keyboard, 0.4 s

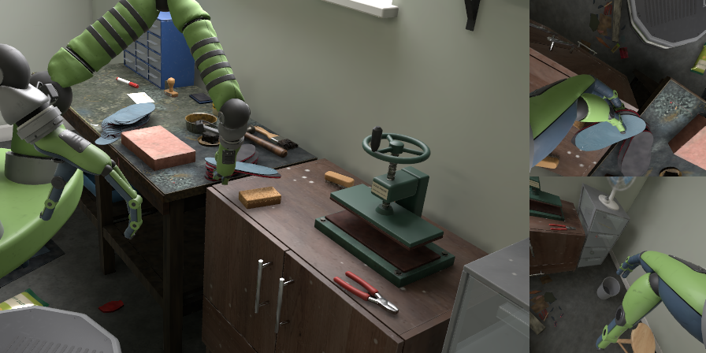R -238 490 811, 0 100 0, 98 0 -17, 118, tips 15 -28 141, 23 110 144, 6 110 144. L -76 744 1582, -14 51 85, -9 -86 50, 6, tips 13 -30 146, 25 -49 143, 6 -54 144. Camera 849, 3 44 90, 100 -7 0

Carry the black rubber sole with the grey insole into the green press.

L> d45 r5 s62 i1 e28 x6
